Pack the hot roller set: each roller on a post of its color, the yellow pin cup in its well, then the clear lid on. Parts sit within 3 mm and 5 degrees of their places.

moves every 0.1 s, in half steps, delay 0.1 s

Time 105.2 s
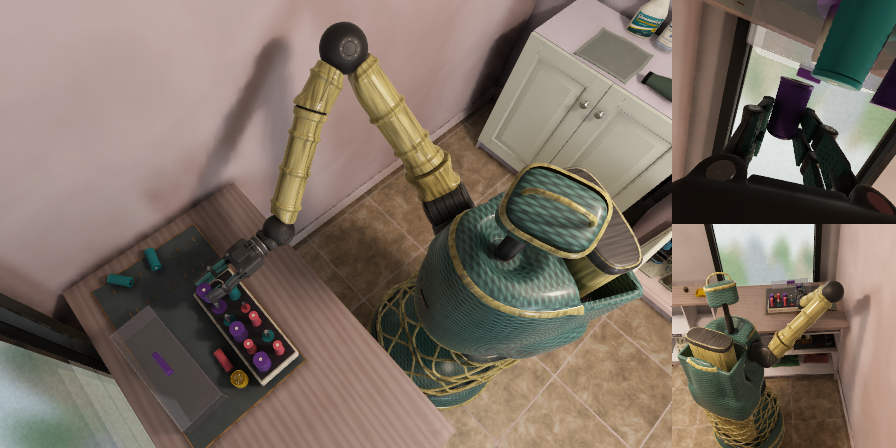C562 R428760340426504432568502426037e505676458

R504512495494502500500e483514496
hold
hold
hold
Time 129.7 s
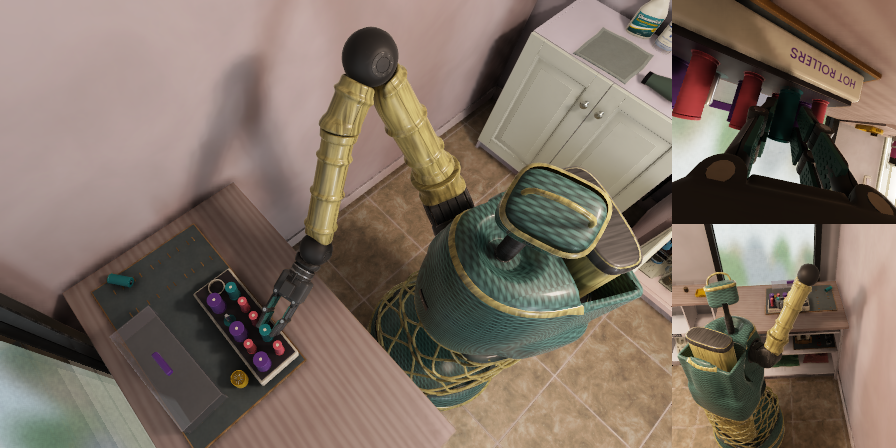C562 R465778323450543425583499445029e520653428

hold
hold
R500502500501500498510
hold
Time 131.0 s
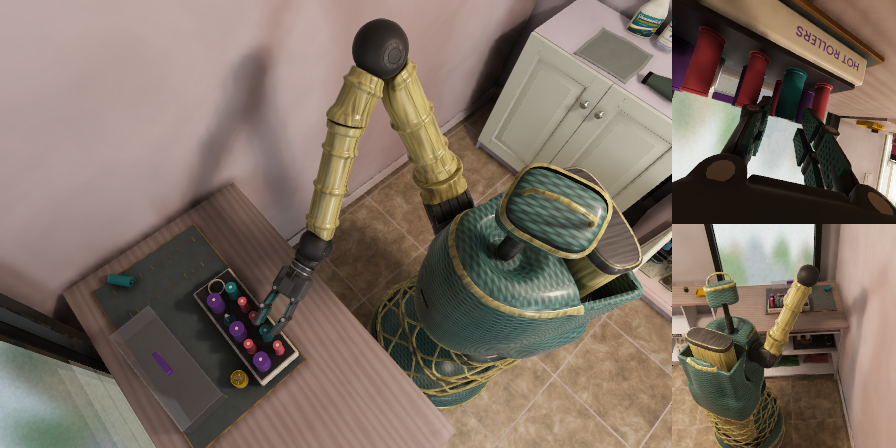C562 R465768323450544425583500445039e528650434

R487450502507492504500
R476462506515486505500
R464476509520480507500
R457490513522476508509
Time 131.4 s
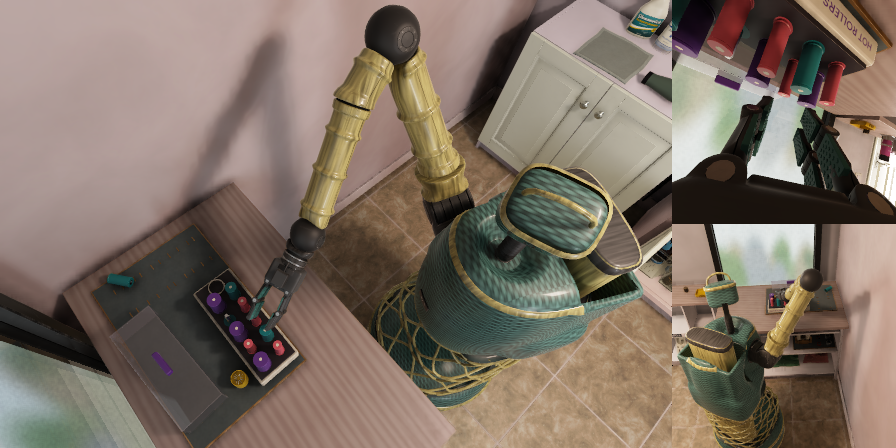C562 R460759324456549425588508454039e531652445

R451500514523474509500
R449502514525474508500
R449502517525472508500
R448502518522472508500
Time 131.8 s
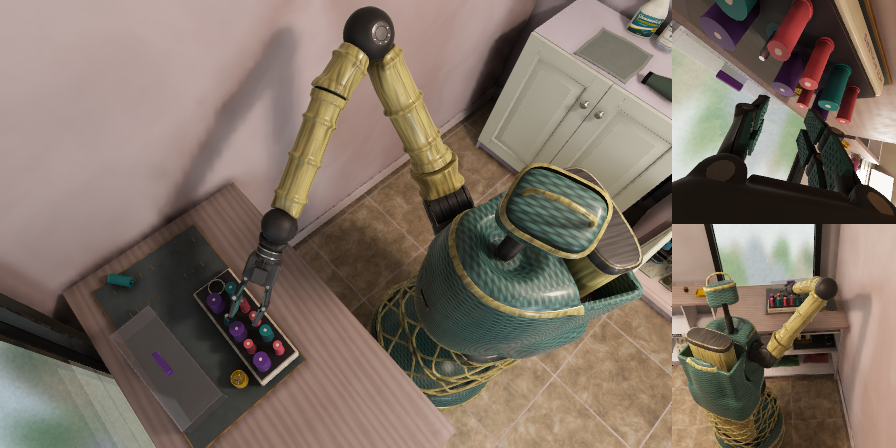C562 R449759327468561427595521476048e518667462

R445502519522472508500
R443502517522472508500
R443502517522472508500
R442502519523472507500
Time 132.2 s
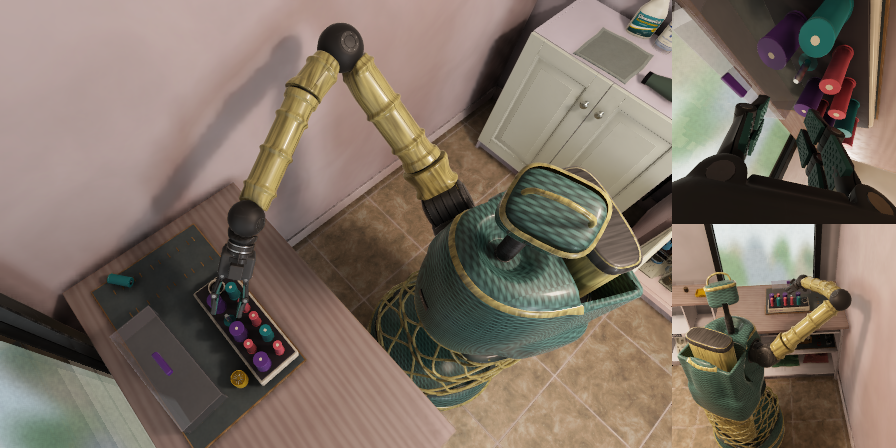C562 R435760332481572434596529504048e504687471

R442502519522470505500
R440500517520470507500
R436502519520470507500
R436502519520470507500
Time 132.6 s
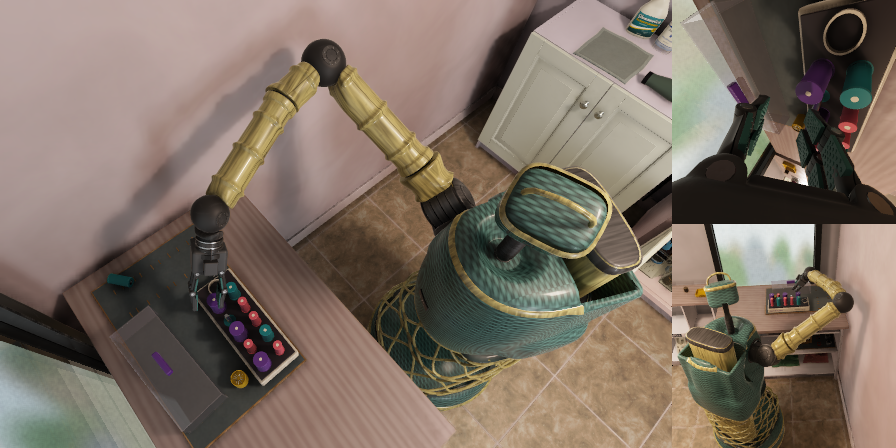C562 R423760335490580441591531528048e494696468

R433502519520470507500
R432500521519470508500
R432500521521470510500
R430502524522470508500
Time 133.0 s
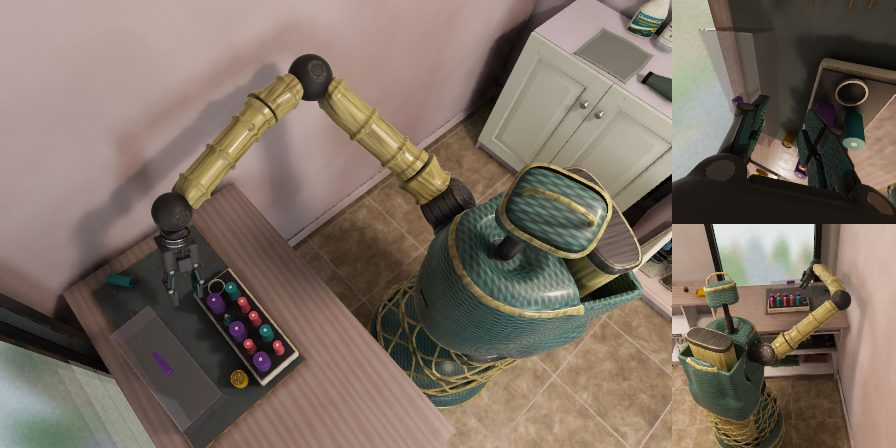C562 R408760340498588453580530553048e486700459

R428502523520470507500
R425500523520470507500
R423502526522470508500
R421506525521470510500
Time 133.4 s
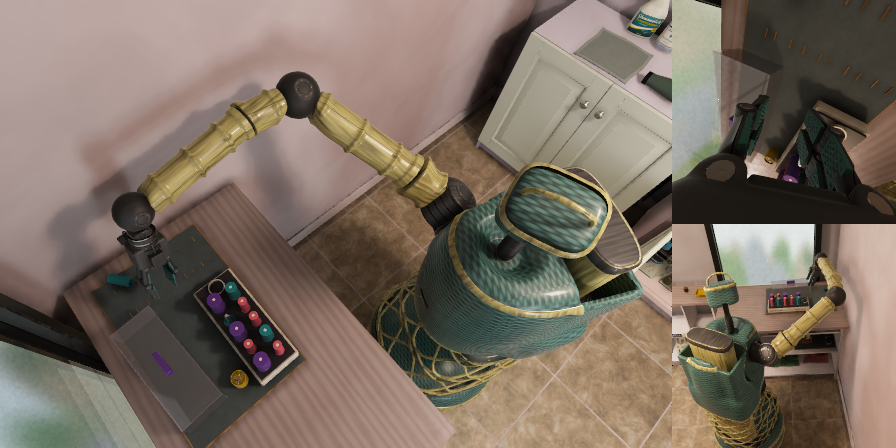C562 R391761346503594467563524574048e478703445

R421518525521470510500
R420534526522470508500
R417548526522470508500
R417556526522470508500
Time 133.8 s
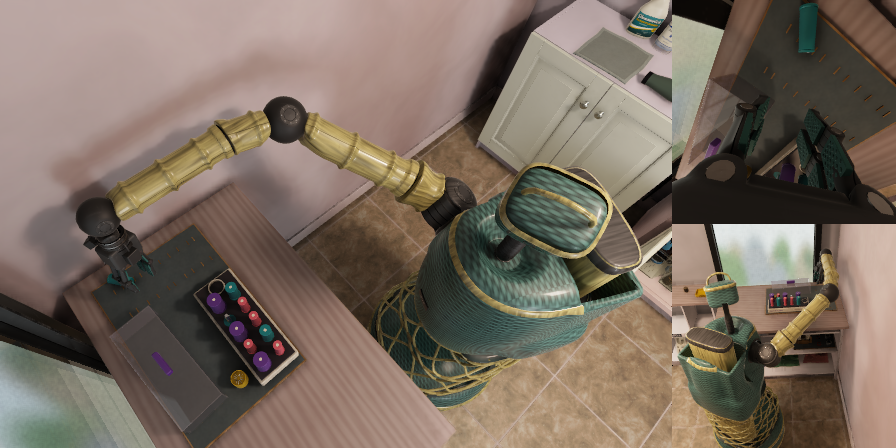C562 R373767351504598482542514589048e470710429

R416560528522472508500
R416562528520472507500
R428560523518476507500
R447552516515482507500
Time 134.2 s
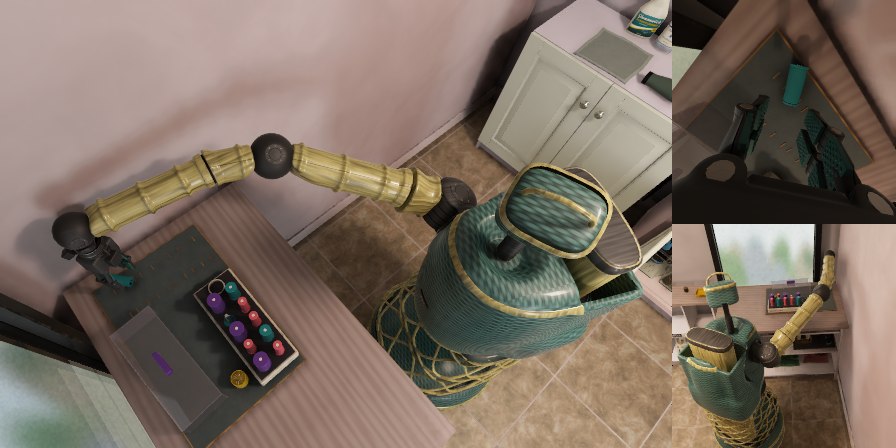C562 R356780357503600497522503597048e463723411

R471536509
R487524502505496504500
R496510502
hold
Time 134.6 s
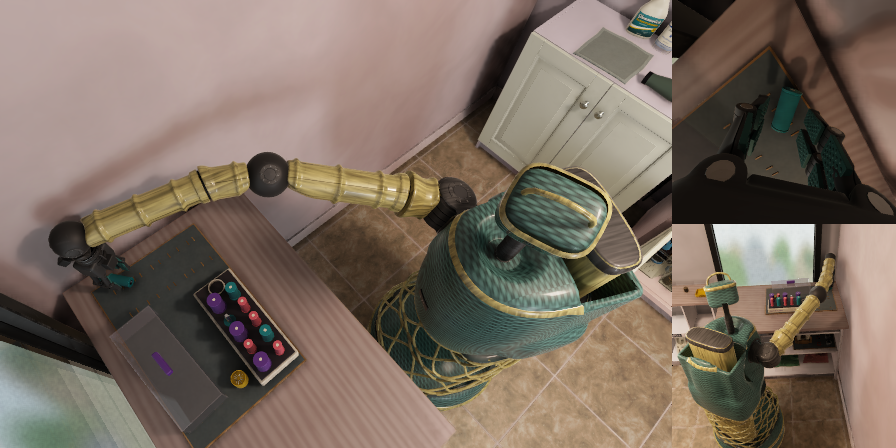C562 R352786359501600501517499599048e461728406

hold
R499508502500502503500
R496520505499502504500
R496530505
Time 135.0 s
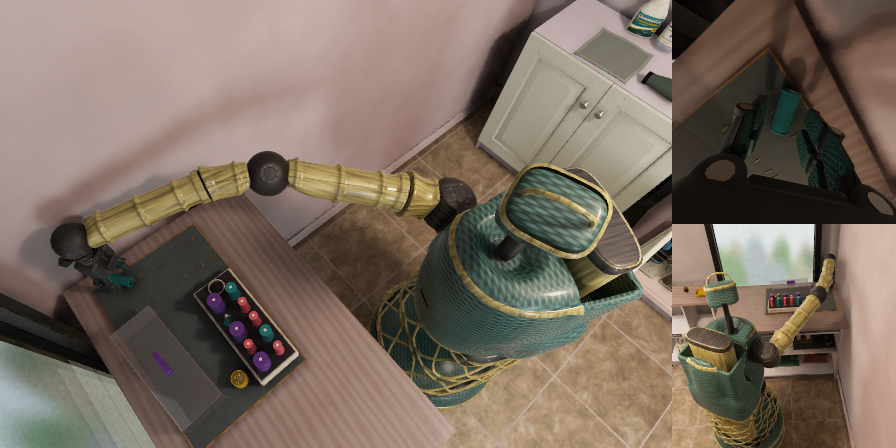C562 R351788359499600501518499598048e461728408

R500536500
R501532496
R501522498
R500510500
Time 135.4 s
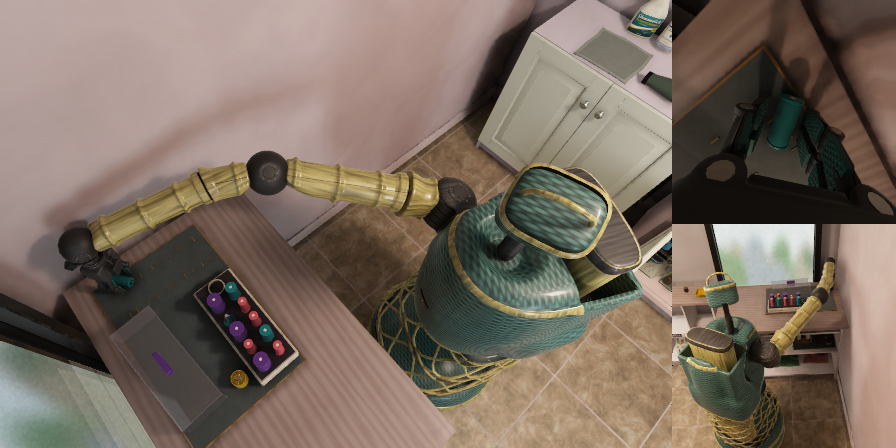C562 R351795359499600500518500598048e461731409

R500502500
hold
R500498500500500500473
hold
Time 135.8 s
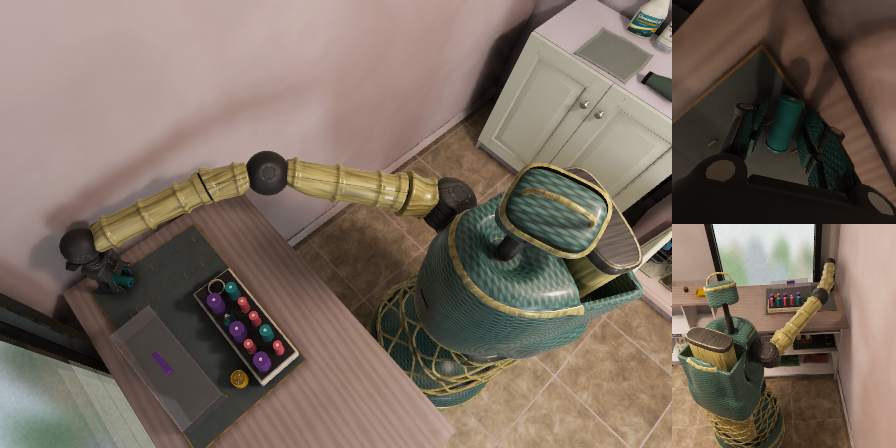C562 R351795359499600500518500598042e461731409

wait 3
R501500498500500500492
hold
hold
R503490500502500501500
R507478498502500504500
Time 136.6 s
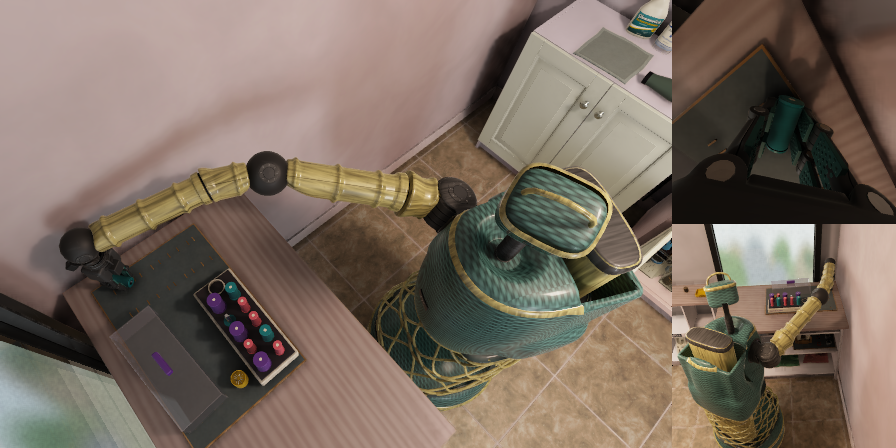C562 R351795359499600500518500598028e461731409

R516460493504496514500
R528448489506494521500
R541436485506492526500
R550430482507492532500
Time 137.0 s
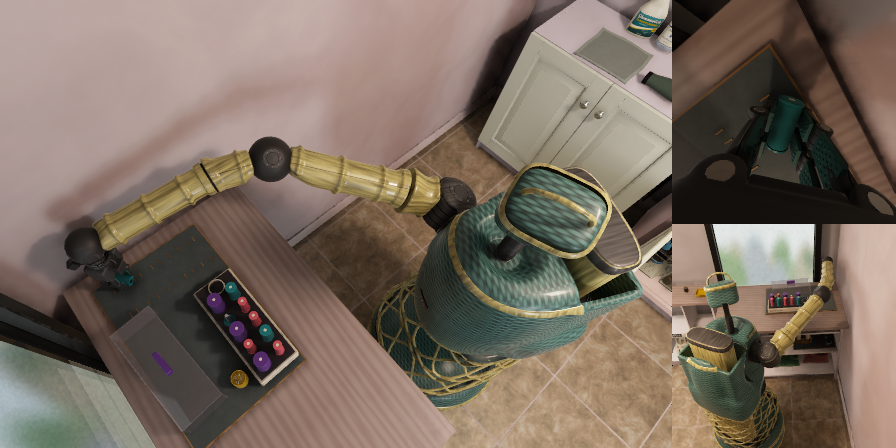C562 R355787358487599504515498599028e466716420

R554426480507492535500
R554428480507490535500e557406544
R552434479504490535500
R555440479501492535500
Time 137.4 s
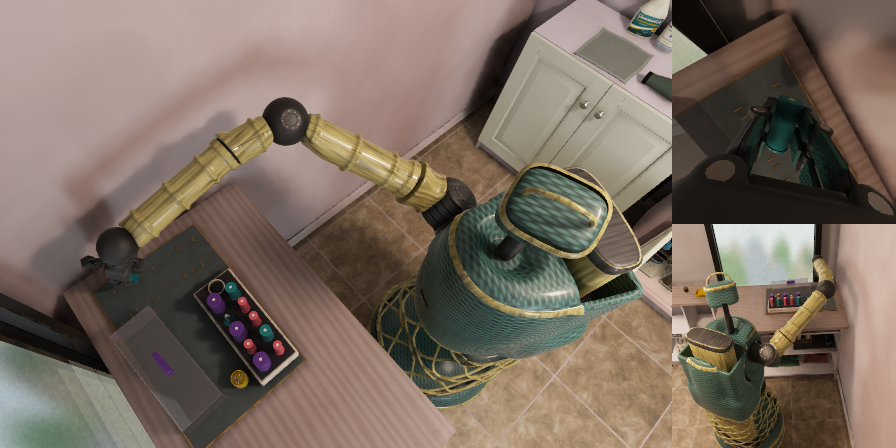C562 R367772354460591507509497600028e478695431

R557454480501492535500
R558468478501492535500
R559482477500490534500
R559492477500490534500
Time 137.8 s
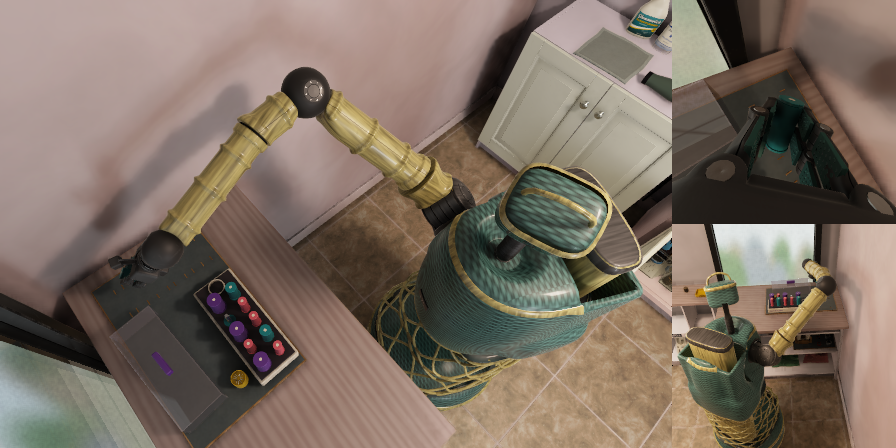C562 R380763349436577503503498600028e490681437

R559498477499488536500
R562500477497488534500e524480518
R565498476497486534500e515494526
R565498476496484533500
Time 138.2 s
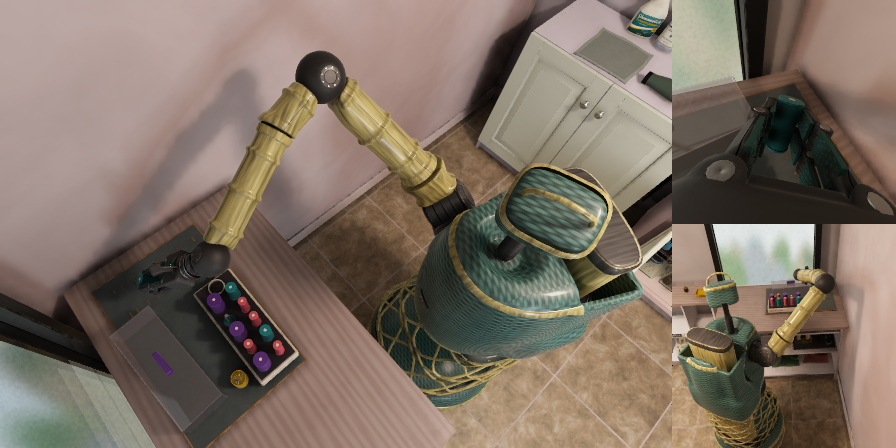C562 R393762345418558495494500600028e496676440

R563498475496482533500
R563498475496482533500
R565498474494478532500
R563498475494476529500
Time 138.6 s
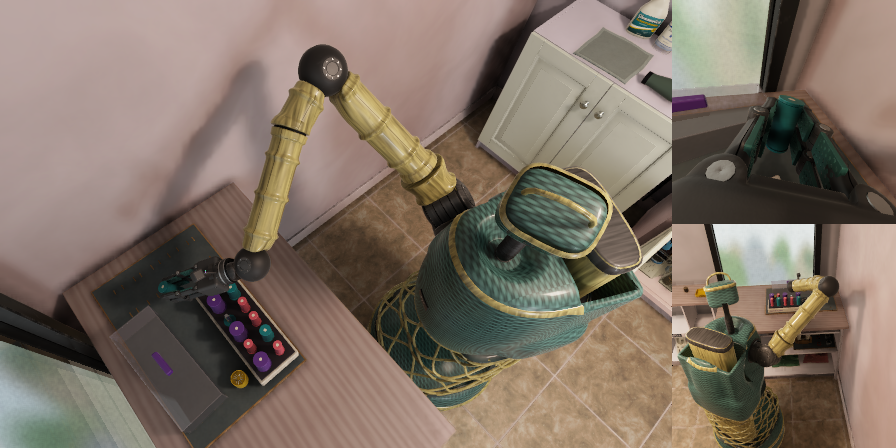C562 R408762339408536482481501598028e495680448

R564498478494474526500
R562498477493470523500
R559498477492468522500
R557498480492468519500e491548553
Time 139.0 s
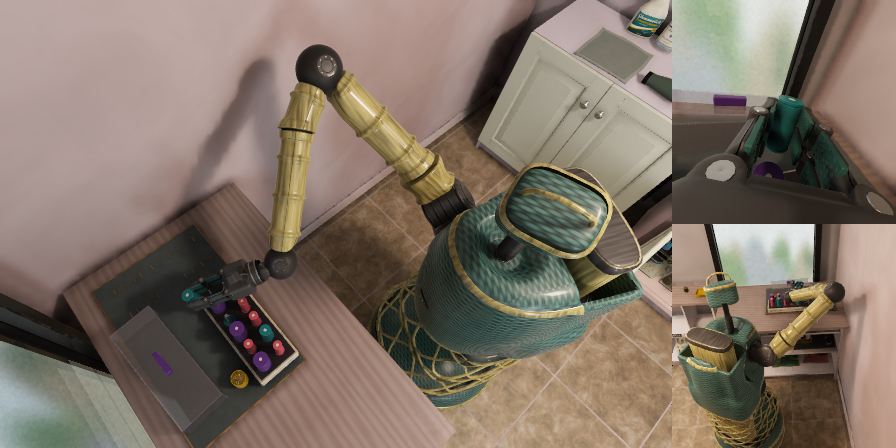C562 R424761334410515458458501591028e493689458

R554502480493466518500e493552554
R550508482493466515500e493560554
R537520487494472510500e489560543
R526528491496478507500e487554531
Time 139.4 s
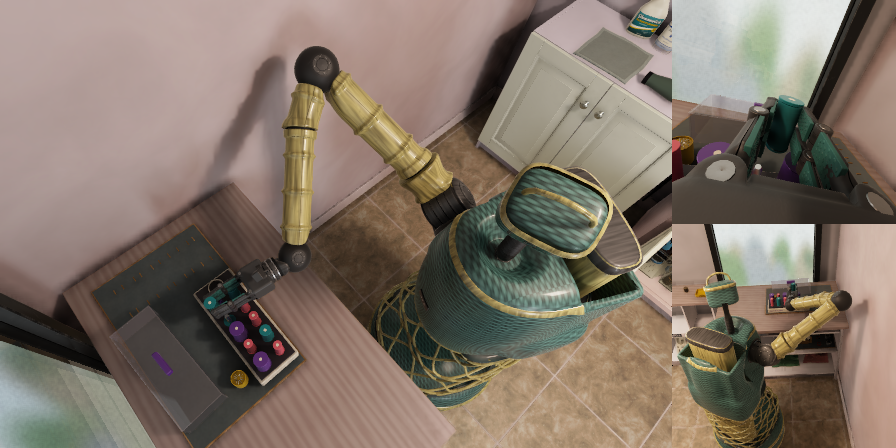C562 R435762330421504439439501580028e491700468

R514528493498488506500e484542515
R503522497e488526505
R497512500500498500500e496512502
hold
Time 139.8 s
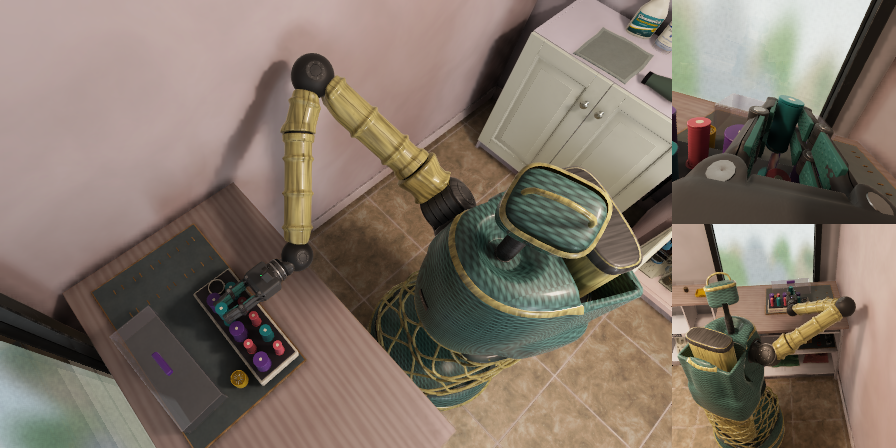C562 R437768329426500433433500574028e489706471

hold
hold
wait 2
R499500502
R499502502
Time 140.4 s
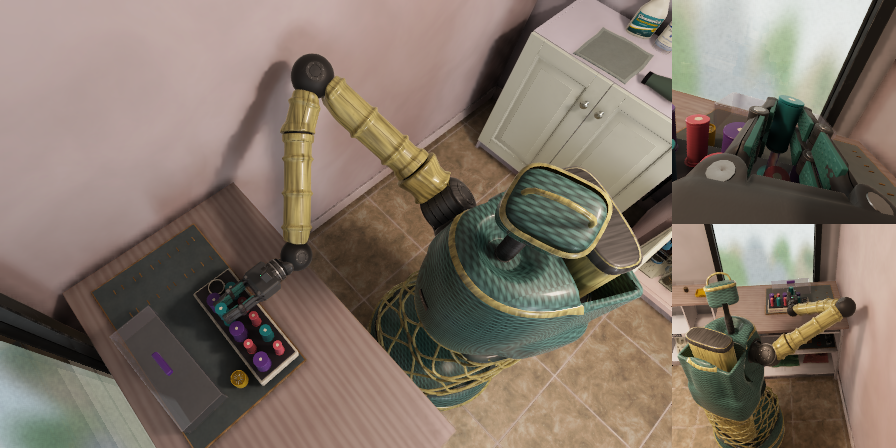C562 R437768329426501433433500574028e489706471

R500508503499500502500
R500516500
R500522500
R501528498
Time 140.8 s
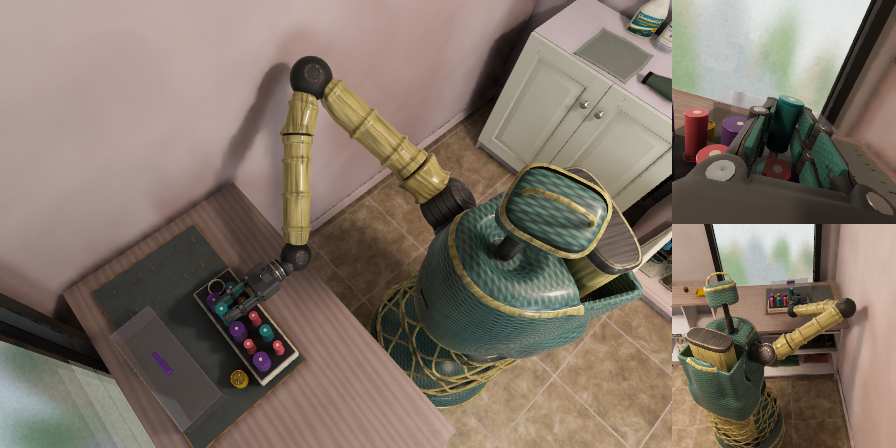C562 R437771330426500433433500574028e487709471

R501536498
R498540499
R500534500
R500524500
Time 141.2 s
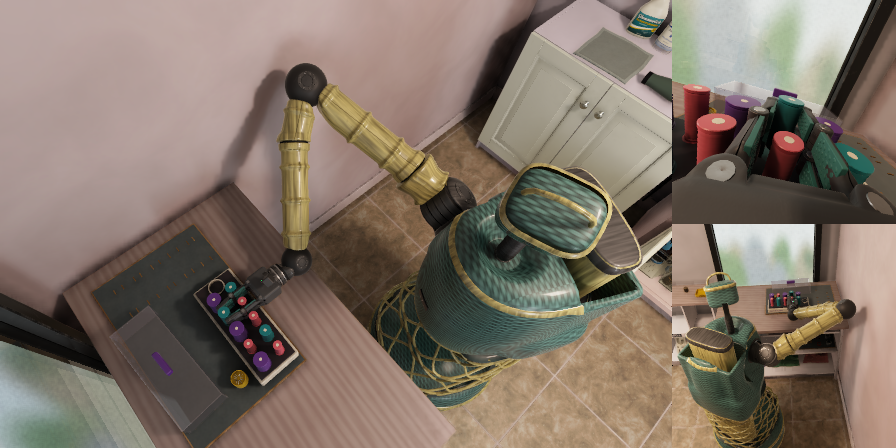C562 R437779330426500433433500574028e484714469

R501516498
R501510498
R500504500
hold
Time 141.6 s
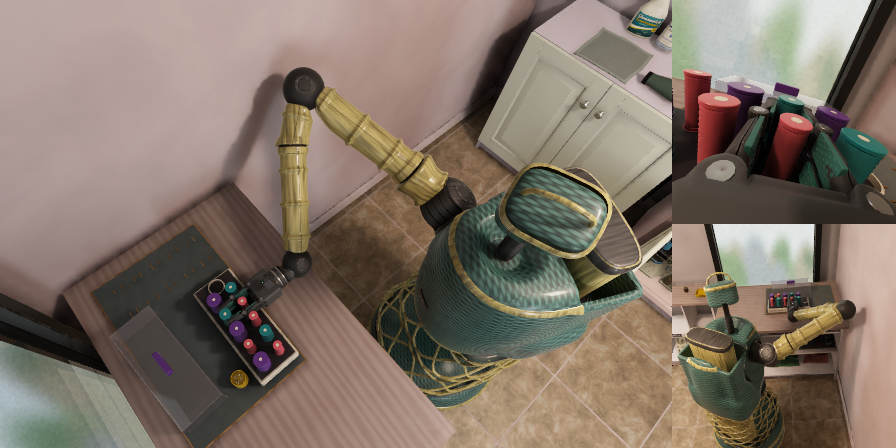C562 R437781330426500433433500574028e483716469

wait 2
R500500500500500500510
R500500500500500500504
R501494498
R500486500e507482498
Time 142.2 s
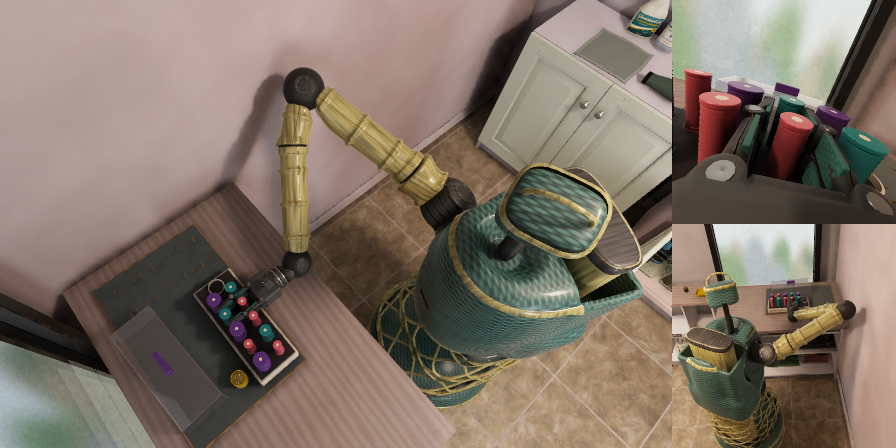C562 R437781330426500433433500574032e483716469

R500470500e513472500
R501454498e520468507
R501446498e525466511
R500442500e526464512
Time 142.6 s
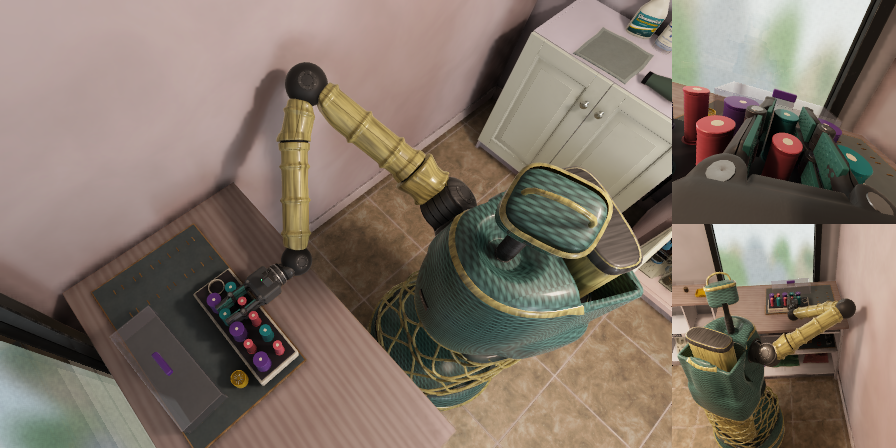C562 R437772330426500433433500574032e487710470

R500444497504502498500e526458504
R501454493507506495500e523448488
R503468484511510491500e521432463
R504484477516514485500e521414439
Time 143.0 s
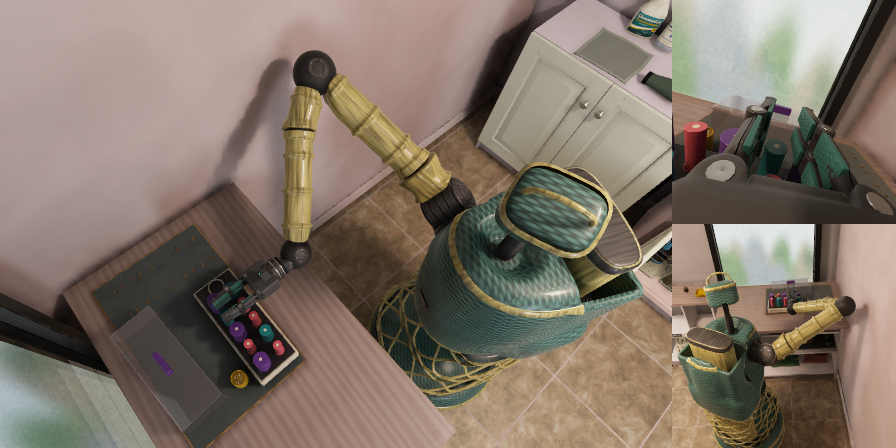C562 R437763328423505436436499577032e492698468

R505496473519516477500e525402421
R505500473521518476500e533400409
R506502471521518473525
R506502468520516470500
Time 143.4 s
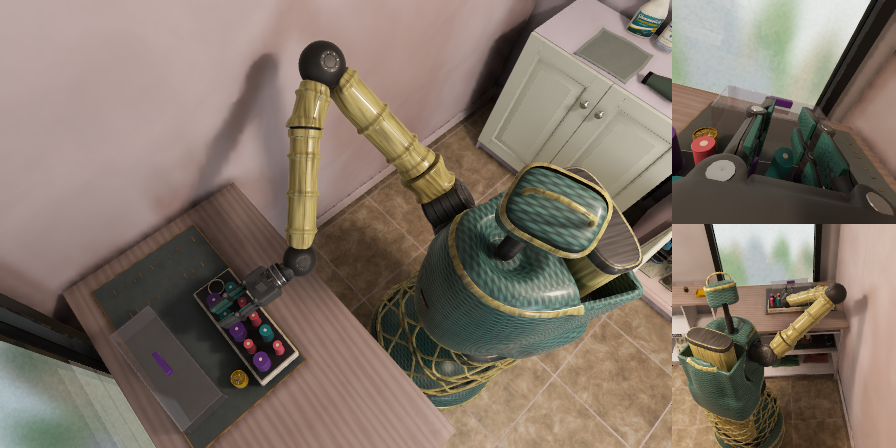C562 R438762323419525447444497583032e499677450

R505500470519514469500
R506502468517512467500
R506502468516510466500
R508502470516508466500
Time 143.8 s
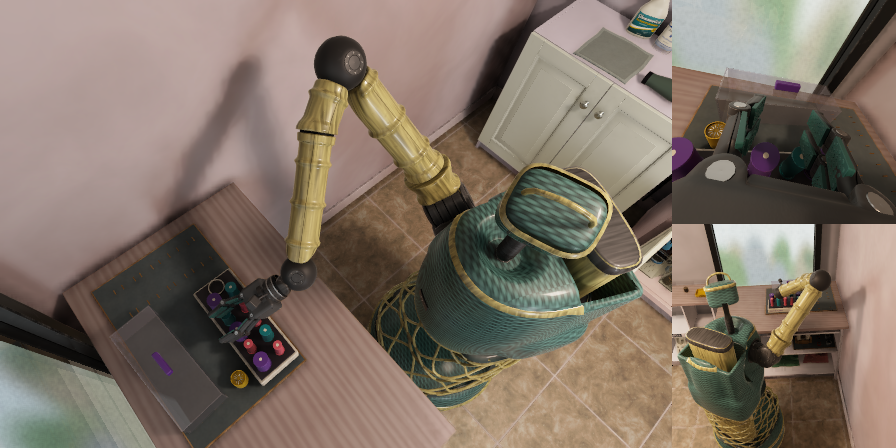C562 R439763317423550459452497588057e510660430

R508500470516506466500
R506500471512504468500e548458422
R505500473509502471500e499498473
R504502474512500468500e446536520
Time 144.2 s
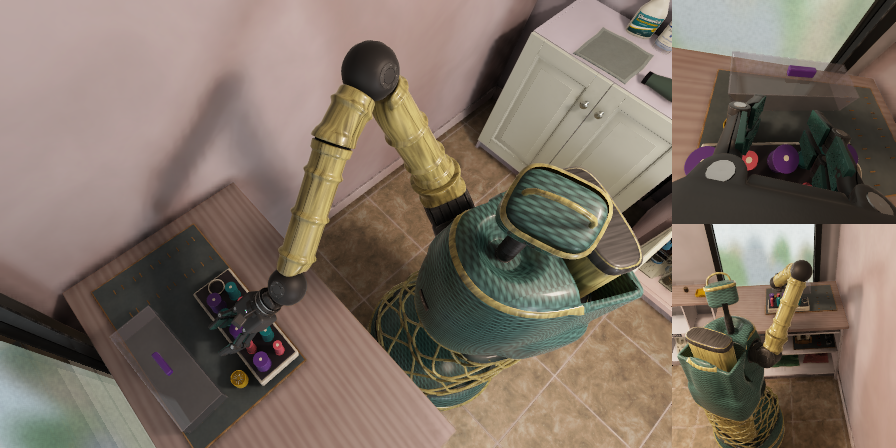C562 R440763310436570468455499589057e519652415

R505504473514498465500e422556533
R509506471514494465500e425558520
R512504468516492466500e432556505
R509502468516490466500e436554492
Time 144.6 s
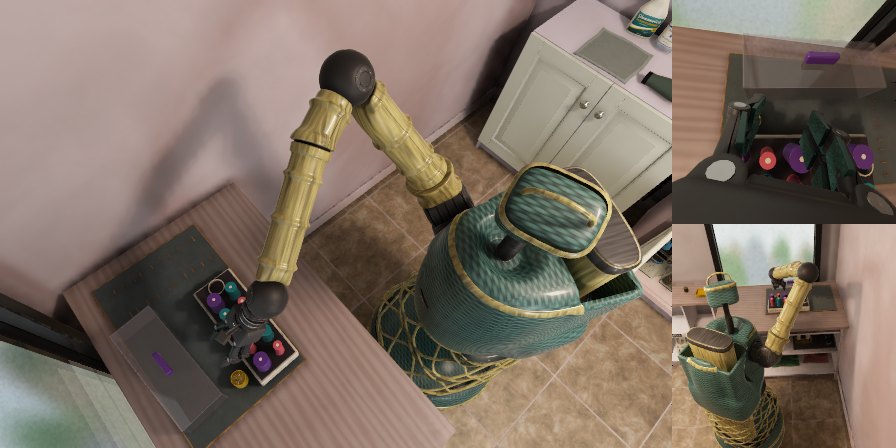C562 R442764304457587476453501588057e504664419

R508504470516488466500
R506512471518486470500
R508522472519486472500
R506536471521484473500
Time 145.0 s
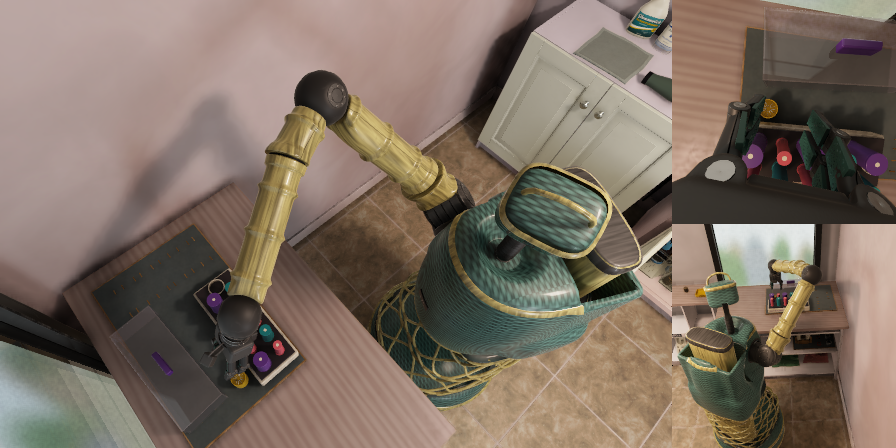C562 R443765298480597485445501584057e492674412

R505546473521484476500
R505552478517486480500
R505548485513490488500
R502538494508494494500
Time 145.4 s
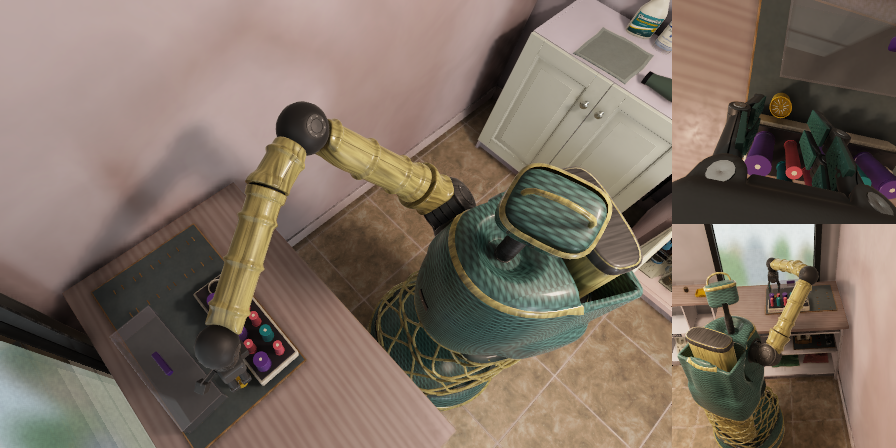C562 R445775292498600498436500577057e484684401

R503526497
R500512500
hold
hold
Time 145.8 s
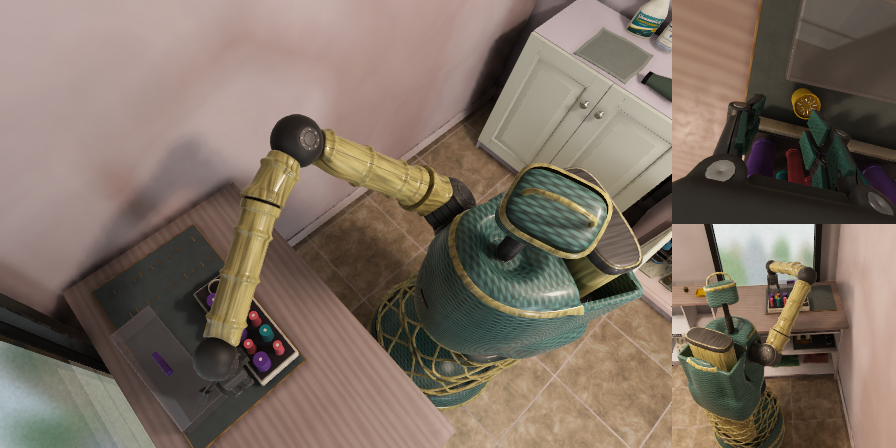C562 R445780292500600501435499576057e482685399

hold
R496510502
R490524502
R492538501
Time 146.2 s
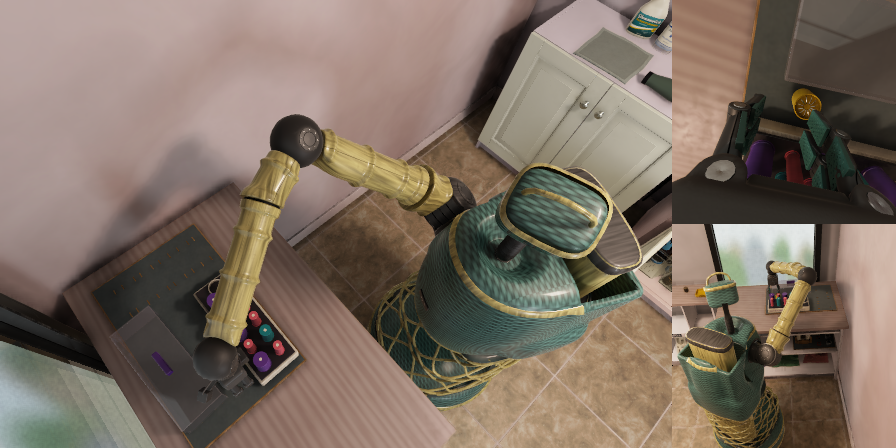C562 R443783292500600501435499576057e482687399

R498542499
R503538500
R503538500498500499474
R504540498
